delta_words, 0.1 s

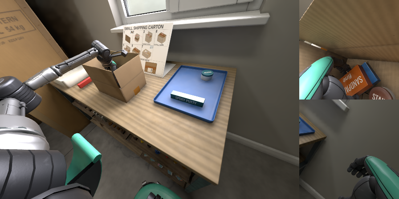R 479 242 144, 11 96 24, 39 -26 88, 61, tips 15 9 124, 21 85 125, 4 85 126, -12 85 122, -27 87 109. L -281 323 562, -15 98 -12, 20 -9 -98, 49, tips 14 -14 124, 24 -78 126, 6 -78 125, -10 -43 56, -22 -42 51. Base. Head 34 31. Camera 373, -12 70 71, 99 17 0

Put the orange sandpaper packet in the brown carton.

R right 0 close 1t500500500i500500500m500500500r500499500l500500500 L right 0 close 1t500501500i500499500m500499500r500500500l500500500 B500500500
